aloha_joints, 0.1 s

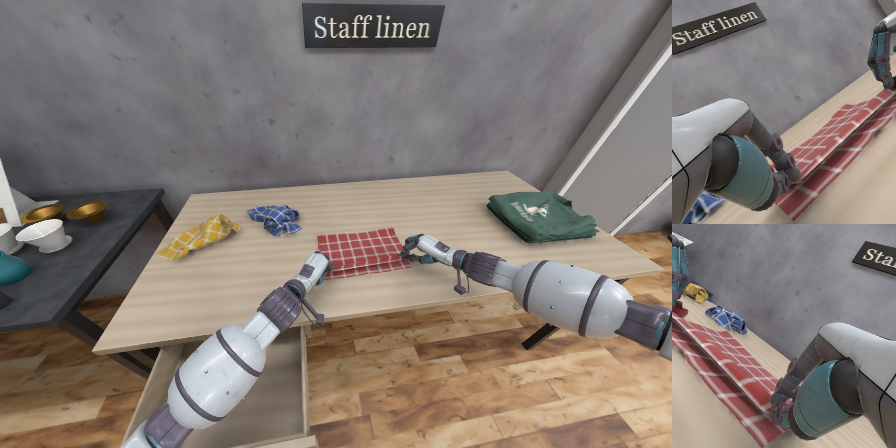R joints 48 69 -53 97 10 11 53, 717 -359 834, 50 35 -79, 65 46 61, 0, tips 22 51 153, 31 67 155, 6 64 154. L joints 39 27 -45 111 -5 -34 37, 692 -49 834, 53 -30 -79, -68 39 -61, 0, tips 21 -63 149, 35 -68 156, 6 -60 152. Torso joints 483. Base. Head -9 40. Camera 198 -13 1456, 76 -11 -64, -15 -99 0
[0.681, 0.466, -0.777, 1.935, -0.086, -0.589, 0.638, 0.00, 0.021, -0.063, 0.149, 0.035, -0.068, 0.156, 0.006, -0.060, 0.152, 0.843, 1.203, -0.933, 1.686, 0.179, 0.200, 0.924, 0.00, 0.022, 0.051, 0.153, 0.031, 0.067, 0.155, 0.006, 0.064, 0.154, 0.483, 0.000, 0.000, 0.000, -0.149, 0.698]

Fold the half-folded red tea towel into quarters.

[0.689, 0.468, -0.782, 1.933, -0.084, -0.592, 0.641, 0.01, 0.021, -0.044, 0.154, 0.029, -0.067, 0.154, 0.006, -0.068, 0.154, 0.846, 1.205, -0.934, 1.691, 0.179, 0.195, 0.926, 0.02, 0.022, 0.047, 0.153, 0.030, 0.069, 0.154, 0.006, 0.070, 0.155, 0.483, 0.000, 0.000, 0.000, -0.147, 0.695]
